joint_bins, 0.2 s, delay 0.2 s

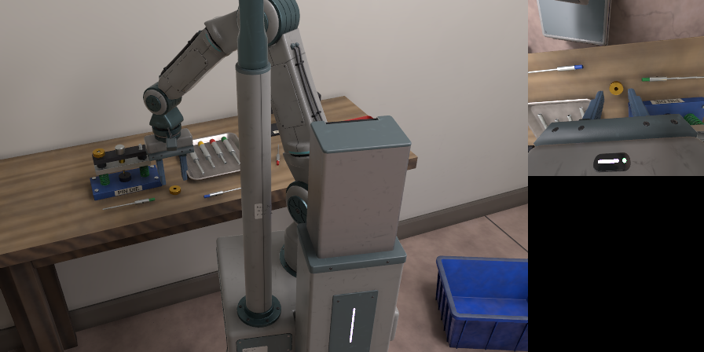R joints -31 17 20 119 -8 46 44, 336 311 51, 0 -1 -100, -21 98 -1, 44. Torso joints 352. Base. Camera -820 242 808, 82 -12 -56, -15 -99 -1

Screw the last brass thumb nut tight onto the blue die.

126 134 126 132 124 118 132 102 128 128 128 128
